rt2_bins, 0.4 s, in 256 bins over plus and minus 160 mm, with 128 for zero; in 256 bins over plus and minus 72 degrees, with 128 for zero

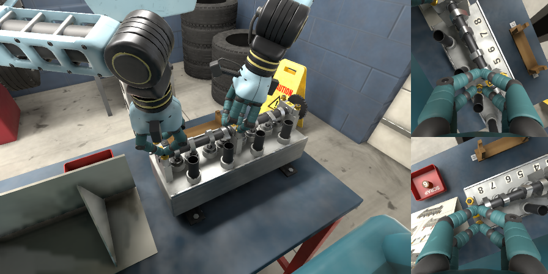R 460 -117 196, -27 10 -96, 36 93 0, 0, tips 19 -7 129, 19 4 127, -19 7 128, -19 -7 128. L 468 45 192, -13 -26 -96, -88 47 0, 0, tips 19 7 128, 19 -5 127, -19 -12 130, -19 12 130. Base. Camera 796 -202 509, -66 35 -66, 48 88 0

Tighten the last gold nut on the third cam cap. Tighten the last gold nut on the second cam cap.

0 128 128 128 128 128 128 243 128 119 132 128 141 134 128 140 134 128 116 134 128 128 128 128 128 128 248 128 138 132 128 114 135 128 114 136 128 142 135 128 128 128
